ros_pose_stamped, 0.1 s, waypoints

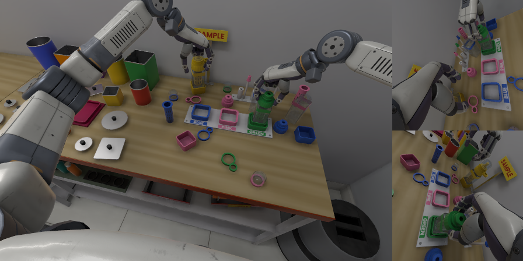R 614 -111 135, 0 -1 -100, 39 92 -1, 41, tips 15 18 124, 25 74 125, 6 75 125, -10 40 61, -21 40 55. L 649 139 193, 0 0 -100, -50 87 0, 54, tips 15 -12 124, 23 -81 125, 7 -81 125, -10 -40 66, -21 -39 60. Base. Camera 123 17 531, 60 14 -78, 23 -97 0
right_pose: {position: {x: 0.6141, y: -0.1113, z: 0.1346}, orientation: {x: -0.197, y: -0.980, z: 0.006, w: 0.001}}
right_gripper: {position: 0.0415}
right_thumb: {thumb_x: 0.0148, thumb_y: 0.0183, thumb_z: 0.1242}
right_index: {index_x: 0.0246, index_y: 0.0743, index_z: 0.1254}
right_middle: {middle_x: 0.0059, middle_y: 0.0752, middle_z: 0.1249}
right_ring: {ring_x: -0.0096, ring_y: 0.0398, ring_z: 0.0611}
right_little: {little_x: -0.0206, little_y: 0.0395, little_z: 0.0552}
left_pose: {position: {x: 0.6493, y: 0.1387, z: 0.1925}, orientation: {x: -0.258, y: 0.966, z: 0.000, w: 0.003}}
left_gripper: {position: 0.0539}
left_thumb: {thumb_x: 0.0154, thumb_y: -0.0123, thumb_z: 0.1242}
left_index: {index_x: 0.0233, index_y: -0.0811, index_z: 0.1254}
left_middle: {middle_x: 0.0065, middle_y: -0.0813, middle_z: 0.1254}
left_ring: {ring_x: -0.0098, ring_y: -0.0403, ring_z: 0.0661}
left_little: {little_x: -0.0214, little_y: -0.0390, little_z: 0.0597}
base: {forward: 0.0000, left: 0.0000, turn_left: 0.000}

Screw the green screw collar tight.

right_pose: {position: {x: 0.6142, y: -0.1111, z: 0.1350}, orientation: {x: -0.299, y: -0.954, z: 0.001, w: 0.000}}
right_gripper: {position: 0.0274}
right_thumb: {thumb_x: 0.0180, thumb_y: 0.0529, thumb_z: 0.1131}
right_index: {index_x: 0.0219, index_y: 0.0545, index_z: 0.1204}
right_middle: {middle_x: 0.0058, middle_y: 0.0573, middle_z: 0.1189}
right_ring: {ring_x: -0.0097, ring_y: 0.0399, ring_z: 0.0595}
right_little: {little_x: -0.0200, little_y: 0.0394, little_z: 0.0550}
left_pose: {position: {x: 0.6496, y: 0.1379, z: 0.1938}, orientation: {x: -0.264, y: 0.964, z: -0.002, w: 0.003}}
left_gripper: {position: 0.0544}
left_thumb: {thumb_x: 0.0155, thumb_y: -0.0121, thumb_z: 0.1242}
left_index: {index_x: 0.0243, index_y: -0.0819, index_z: 0.1254}
left_middle: {middle_x: 0.0065, middle_y: -0.0820, middle_z: 0.1254}
left_ring: {ring_x: -0.0098, ring_y: -0.0403, ring_z: 0.0653}
left_little: {little_x: -0.0208, little_y: -0.0392, little_z: 0.0592}
base: {forward: 0.0000, left: -0.0002, turn_left: 0.000}
